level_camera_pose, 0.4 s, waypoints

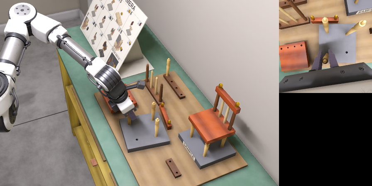R -13 935 847, 33 93 17, 46 0 -89, 21. Base. Camera 1020, 1 70 72, 100 -2 0
R497734462533593517546500411021 B500500500

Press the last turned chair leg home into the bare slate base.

R497728462
